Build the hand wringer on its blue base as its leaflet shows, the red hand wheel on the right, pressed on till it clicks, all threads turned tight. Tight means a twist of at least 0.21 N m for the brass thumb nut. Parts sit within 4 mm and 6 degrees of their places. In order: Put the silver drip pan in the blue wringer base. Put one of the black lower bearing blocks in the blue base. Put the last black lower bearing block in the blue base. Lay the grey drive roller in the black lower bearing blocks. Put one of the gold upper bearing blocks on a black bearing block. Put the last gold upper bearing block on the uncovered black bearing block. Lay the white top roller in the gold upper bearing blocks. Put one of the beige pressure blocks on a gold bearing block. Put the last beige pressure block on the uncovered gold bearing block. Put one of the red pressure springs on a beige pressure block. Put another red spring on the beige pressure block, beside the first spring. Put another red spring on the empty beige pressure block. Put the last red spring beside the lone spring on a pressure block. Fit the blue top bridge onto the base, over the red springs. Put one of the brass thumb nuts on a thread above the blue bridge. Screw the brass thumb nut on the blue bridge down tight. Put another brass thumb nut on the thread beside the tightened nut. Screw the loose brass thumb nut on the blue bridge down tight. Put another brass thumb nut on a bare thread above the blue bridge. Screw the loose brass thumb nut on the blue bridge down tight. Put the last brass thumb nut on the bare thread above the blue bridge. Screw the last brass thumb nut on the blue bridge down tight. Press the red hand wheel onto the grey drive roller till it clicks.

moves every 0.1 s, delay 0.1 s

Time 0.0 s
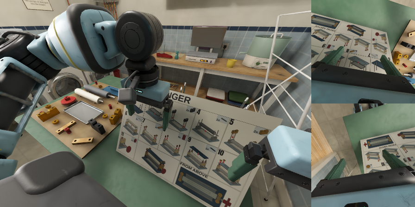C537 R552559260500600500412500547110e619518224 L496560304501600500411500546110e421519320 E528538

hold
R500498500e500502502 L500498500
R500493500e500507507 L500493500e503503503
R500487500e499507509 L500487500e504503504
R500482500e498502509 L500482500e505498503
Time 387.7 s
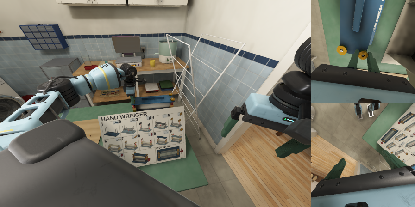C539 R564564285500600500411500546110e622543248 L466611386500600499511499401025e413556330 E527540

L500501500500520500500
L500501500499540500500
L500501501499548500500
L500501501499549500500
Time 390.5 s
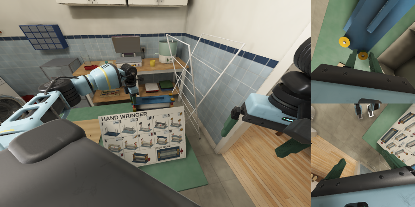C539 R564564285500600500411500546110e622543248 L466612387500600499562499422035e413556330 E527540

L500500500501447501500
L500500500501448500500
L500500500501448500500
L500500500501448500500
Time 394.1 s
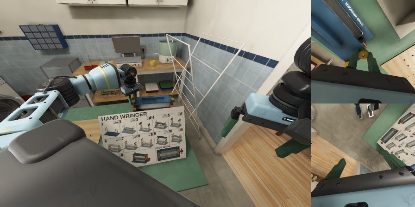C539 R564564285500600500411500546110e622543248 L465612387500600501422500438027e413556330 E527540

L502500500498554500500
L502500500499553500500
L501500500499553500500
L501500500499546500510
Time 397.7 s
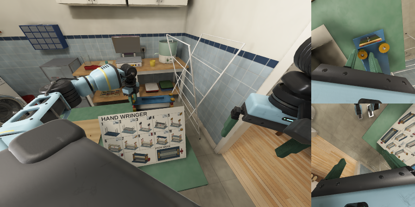C539 R564564285500600500411500546110e622543248 L466612387501600499533500594035e413558330 E527540

L500501500500455501484
L500501500500491500500
L500500500500530499500
L499500501499549499500
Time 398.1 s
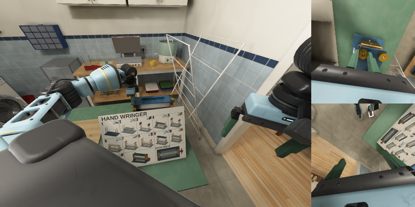C539 R564564285500600500411500546110e622543248 L466612387501600500498500600025e413559330 E527540

L499500501499552500500e500495501
L499500502499553500492
L499500502499554500500
L499500502499554500500
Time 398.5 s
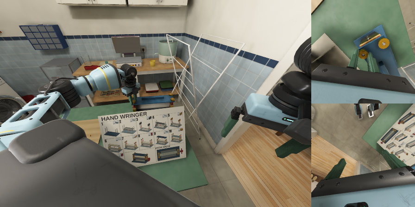C539 R564564285500600500411500546110e622543248 L466612386501600499568500573025e413557330 E527540

L500500503499553499500
L500500503499553499500
L500500503500553499500
L501500503500554499500
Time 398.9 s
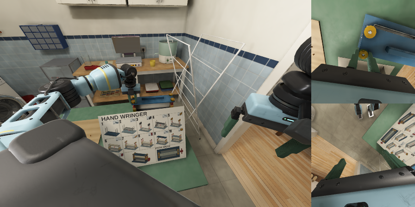C539 R564564285500600500411500546110e622543248 L465612386500600499600500496025e413557330 E527540

L501500503500554499500
L502500503500554499500
L502500503499554499500
L502500503499553499500e501496501
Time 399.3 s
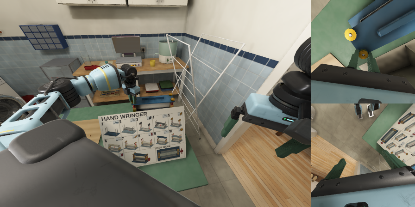C539 R564564285500600500411500546110e622543248 L465612386499600499568500427025e413557330 E527540

L503500503499553498500
L503500502499554498500
L503500502499554498500
L503500501499554499500
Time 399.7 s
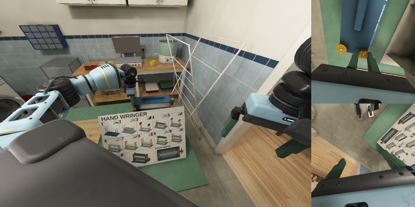C539 R564564285500600500411500546110e622543248 L465612386499600500497500400025e413556330 E527540

L503500501498554499500
L503500501498554499500
L503500500498553499500
L503500500498553499500
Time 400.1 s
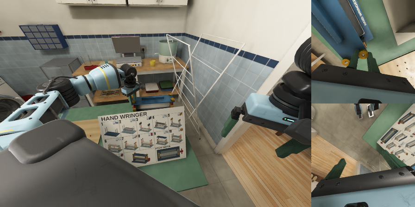C539 R564564285500600500411500546110e622543248 L465612387499600501435500424025e413556330 E527540

L503500500498554499500
L502500499498554500500e502496501
L502500499499554500500
L502500499498554500500
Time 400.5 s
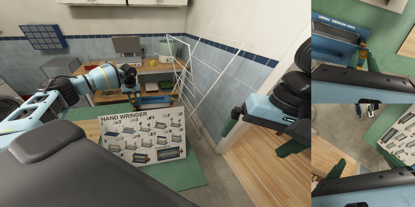C539 R564564285500600500411500546110e622543248 L465612387500600501400500491025e413556330 E527540

L501500499498547500510
L501500499499510500500
L500500500500471500500
L500500500501451500500
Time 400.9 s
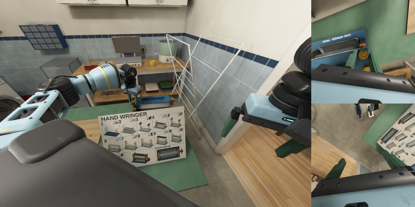C539 R564564285500600500411500546110e622543248 L466612387500600500404500527035e413555330 E527540

L500500500501448500500
L500500500501448501500
L500500500500447501500
L500500500501447500500e501498500
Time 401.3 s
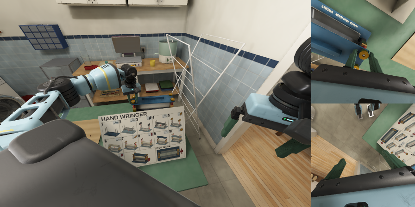C539 R564564285500600500411500546110e622543248 L466612387500600500412500453035e413556330 E527540

L500500500501448500500
L500499500501448500500
L500502499500448501500
L500500500501448501500
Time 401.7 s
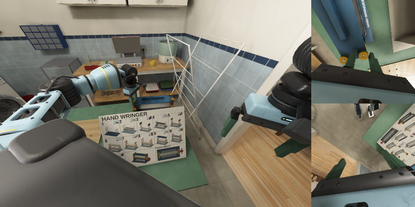C539 R564564285500600500411500546110e622544248 L466613387500600499471499404035e414556330 E527540

L500499500501447500500
L499499500501448500500
L499500500501448501500
L500501500501447501500e500498501
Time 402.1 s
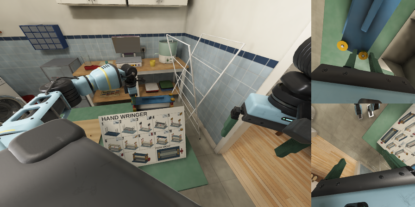C539 R564564285500600500411500546110e622544248 L466612387500600499546499411035e414557330 E527540

L501500500501448500500
L500500500501448500500
L500499500501447501500
L500500500501447501500
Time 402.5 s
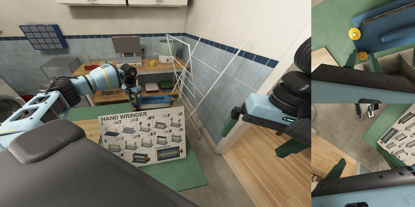C539 R564564285500600500411500546110e622543248 L466612387500600499595499469035e413557330 E527540

L501500500501448501500
L500500500501448500500
L500500500501448500500
L500500500501448500500
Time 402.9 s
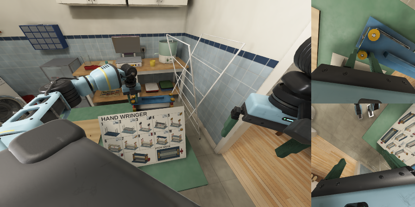C539 R564564285500600500411500546110e622543248 L466612387501600499590500544035e413557330 E527540

L500500500501448501500
L500500500500447501500e500498500
L500501500500447500500
L500500500501448500500
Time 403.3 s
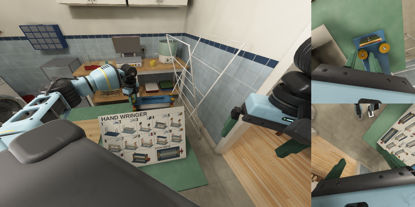C539 R564564285500600500411500546110e622543247 L466612387501600499533501594035e413558330 E527540

L500500500501455501484
L500500500500491500500
L500500500499529500500
L500500501499549500500
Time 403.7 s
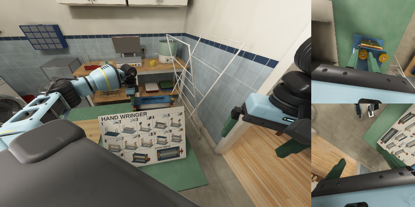C539 R564564285500600500411500546110e622543248 L466612387501600500499501600027e413558330 E527540

L500500501499553499500
L500500501499553499500
L500500501499552499490
L500500502499553500500
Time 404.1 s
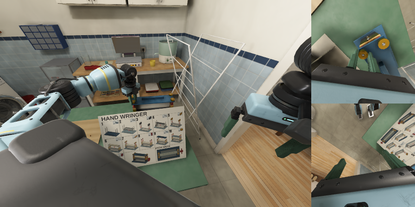C539 R564564285500600500411500546110e622543248 L466612386501600499568500573027e413558330 E527540

L500500502500550500500
L501500502500532500500
hold
L501500502
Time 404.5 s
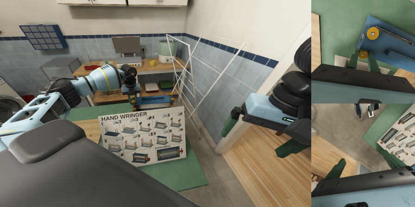C539 R564564285500600500411500546110e622543248 L466612386500600499597500525027e413558330 E527540

hold
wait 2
L501500502500522500500
L501500502500543499500e501495501
L501500502499552499500
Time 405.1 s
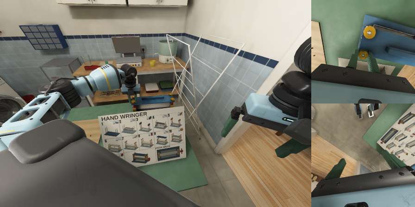C539 R564564285500600500411500546110e622543248 L465612386500600499600500504027e413558330 E527540

L501500502499553499500
L502500502500553499500
L502500502500553499500
L502500502499553499500
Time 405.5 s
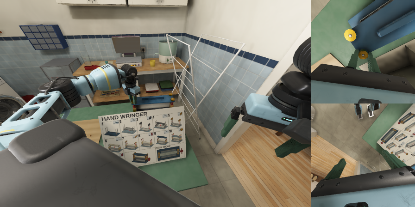C539 R564564285500600500411500546110e622544248 L465613387499600499568500426027e414557330 E527540

L502500502499553498500
L502500502499553498500
L502500501499553499500
L502500501499553499500
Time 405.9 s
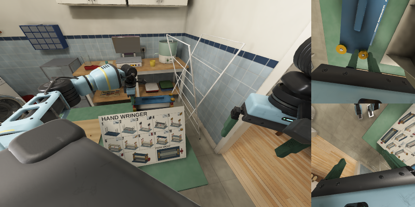C539 R564564285500600500411500546110e622544248 L465613387499600500507500400027e413557330 E527540

L502500501498553499500
L502500501498553499500
L502500501498553500500
L502500501499553500500
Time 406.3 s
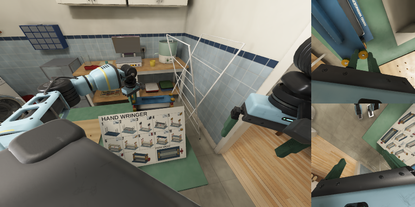C539 R564564285500600500411500546110e622544248 L465613387500600500435500424027e413557330 E527540

L502500500499553500500e501496501
L502500500499553500500
L502500500498553500500
L501500500498553500500
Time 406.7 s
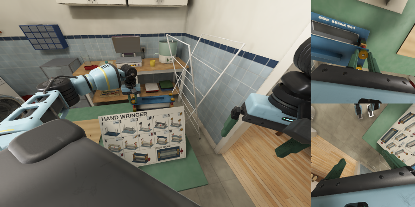C539 R564564285500600500411500546110e622543248 L466613387500600501400500492027e413556330 E527540

L501500500499546500510
L501500500500510500508
L500500500500471500500
L500500500500451500500
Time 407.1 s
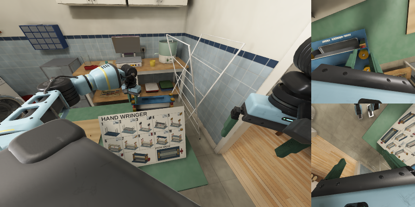C539 R564564285500600500411500546110e622543248 L466613387500600500402500518035e413556330 E527540

L500500500501447500500
L500500500501447501500e500498500
L500500500501448501500
L500500500501448500500
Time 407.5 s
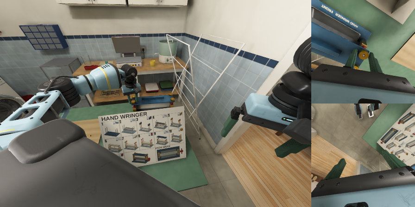C539 R564564285500600500411500546110e622543248 L466613387500600500412500452035e413556330 E527540

L500500500501448500500
L499500500501448500500
L500500500501448500500
L500500500501448501500
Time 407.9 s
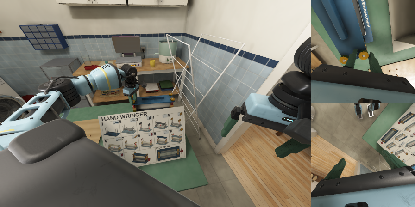C539 R564564285500600500411500546110e622543248 L466613387500600500470500404035e413556330 E527540

L500500500501448501500
L500500500501448500500
L500500500501447500500e499498500
L500500500501447500500
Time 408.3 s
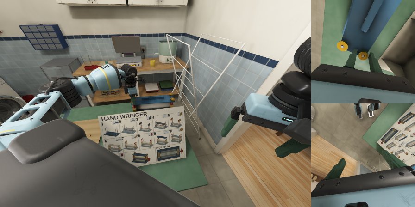C539 R564564285500600500411500546110e622543248 L466613387500600499554499416035e413557330 E527540

L500500500501448501500
L500500500501448501500
L500500500501448500500
L500500500501448500500
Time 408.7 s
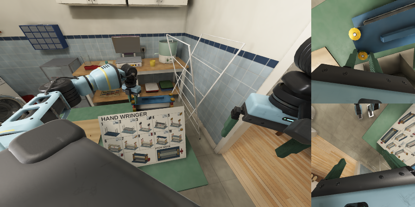C539 R564564285500600500411500546110e622543248 L466612387500600499595500469035e413557330 E527540

L500500500501447500500
L501500500500447501500
L500500500500448501500
L500500500501448500500e499498500
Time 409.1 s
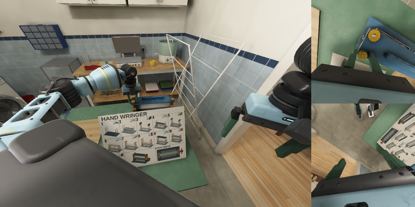C539 R564564285500600500411500546110e622543248 L466612387500600499590500544035e414558330 E527540

L500500500501448500500
L500500500501448501500
L500501499501447501500
L500500500501448500500
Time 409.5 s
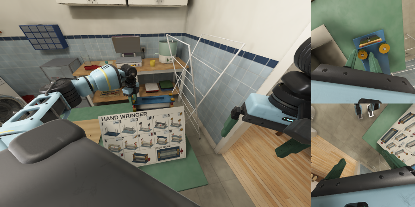C539 R564564285500600500411500546110e622543248 L466613387500600499533500594035e413558330 E527540

L500499500501455500484
L500500500500491500500
L500501500499529500500
L499501501499548500500
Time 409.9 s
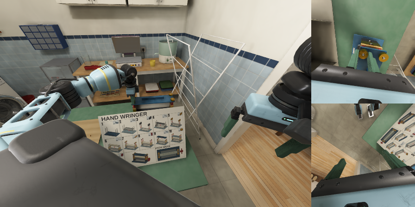C539 R564564285500600500411500546110e622543248 L466612387501600500499500600025e413559330 E527540

L499501501499553500500
L499501501499554500492
L499501502499553500500
L500501502499553500500e501495501
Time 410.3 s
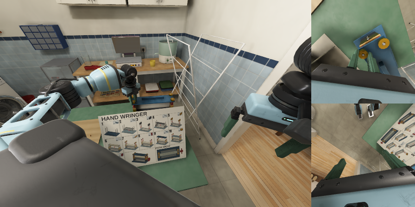C539 R564564285500600500411500546110e622543248 L466612387501600500568500573025e413558330 E527540

L500501502499553500500
L500501503499553500500
L500501503499554500500
L501501503499554499500
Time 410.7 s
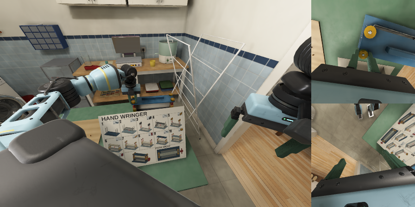C539 R564564285500600500411500546110e622543248 L466613386500600499600500505025e413557330 E527540

L501501503499553499500
L502501503499553499500
L502501503499554499500
L502501503499554499500
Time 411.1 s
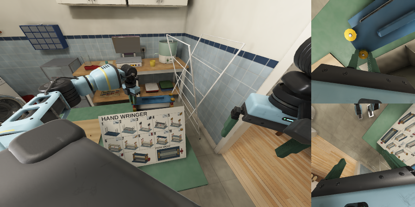C539 R564564285500600500411500546110e622543248 L465613386499600499575500434025e413557330 E527540

L502501502499554498500
L503501502499553498500
L503501502499553498500
L503501501499554499500
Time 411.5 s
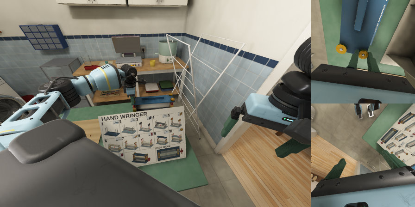C539 R564564285500600500411500546110e622543248 L465613387499600500507500400025e413557330 E527540

L503501501499554499500e501496501
L503501501498554499500
L503501500498553499500
L503500500498553499500
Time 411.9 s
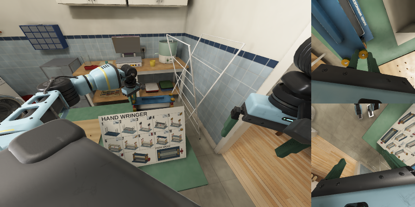C539 R564564285500600500411500546110e622543248 L465613387499600501435500424025e413556330 E527540

L502500500498554499500
L502500500498554500500
L502500499498553500500
L502501499498553500500
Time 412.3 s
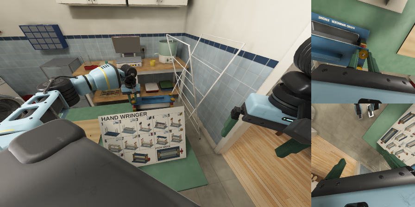C539 R564564285500600500411500546110e622543248 L465613387500600501400500492025e413556330 E527540

L501501499499546500510
L501500499499508500500
L500500500500467500500
L500500500501447500500e501498501
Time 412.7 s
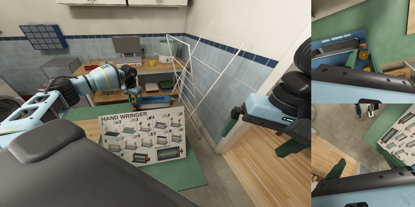C539 R564564285500600500411500546110e622543248 L466613387500600500403500526035e413556330 E527540

L499501500501448500500
L500500500500467500500
L500500500
L501500500500498500500
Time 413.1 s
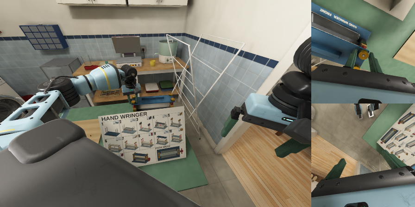C539 R564564285500600500411500546110e622543248 L466613387500600500406500467035e413556330 E527540

L500500500
hold
hold
hold
L500500500500477500500
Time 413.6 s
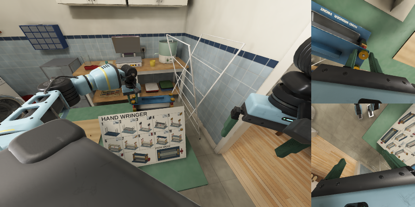C539 R564564285500600500411500546110e622543248 L466613387500600500406500466035e413556330 E527540

L500500500501454500500
L500500500501445501500
L500500500501444501500
L500500500501444500500
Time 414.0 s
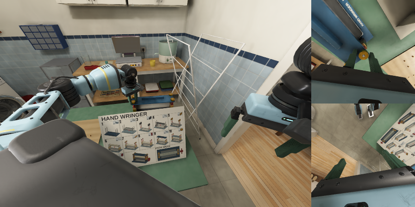C539 R564564285500600500411500546110e622543248 L466613387500600500436500423035e413556330 E527540

L500500500501444500500
L500500500501443501500e501498501
L500500500501444501500
L500500500501444500500
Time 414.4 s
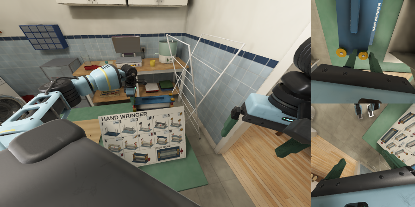C539 R564564285500600500411500546110e622543248 L466613387500600499514500401035e414557330 E527540

L500500500501444500500
L500500500501444501500
L500500500501444501500
L500500500501444500500
